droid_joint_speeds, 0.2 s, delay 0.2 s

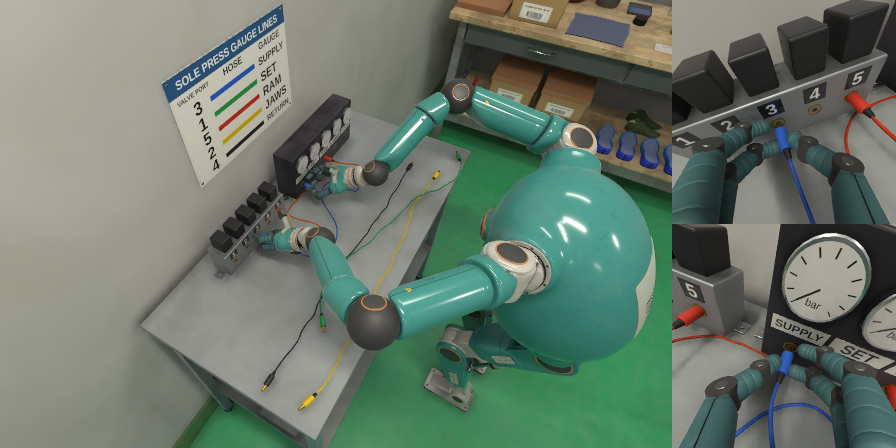R joints 134 21 -113 80 -136 51 -2, 679 132 51, 82 21 -52, 40 -87 28, 11, tips 0 -11 146, 12 23 147, -12 10 144. L joints 114 93 -103 111 -147 35 -25, 657 360 53, 82 -2 -57, -20 -95 -25, 11, tips 0 11 145, 12 -23 147, -12 -10 144. Torso joints 377. Base. Camera 119 792 945, 36 -51 -78, -81 -58 1

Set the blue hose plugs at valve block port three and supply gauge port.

[-0.02, -0.04, 0.01, -0.05, -0.02, 0.03, 0.03, 1.00, 0.000, 0.000, 0.000, 0.000, 0.000, 0.000, 0.000, 0.000, 0.000, 0.00, -0.02, 0.00, -0.05, 0.02, -0.02, -0.02, 1.00, 0.000, 0.000, 0.000, 0.000, 0.000, 0.000, 0.000, 0.000, 0.000, 0.000, 0.000, 0.000, 0.00]
